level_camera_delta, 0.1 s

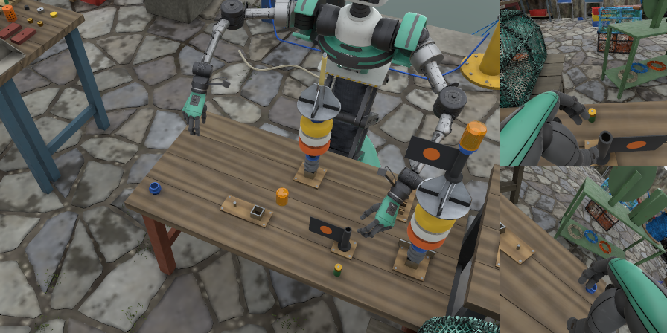R -217 1272 1310, 0 100 0, -36 0 -93, 54, tips 15 12 125, 24 81 125, 6 82 126, -10 40 66, -22 39 59. L 363 1354 906, -56 82 12, 20 -1 98, 44, tips 15 -18 125, 24 -76 125, 6 -76 125, -10 -40 66, -21 -39 59. Base. Camera 1523, -1 76 65, 100 2 0

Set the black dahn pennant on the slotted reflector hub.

R500500500500500500501t500500500i500500500m500500500r500500499l501500499 L498501499499499501499t500500500i500501500m500500500r500500500l500500500 B500500500
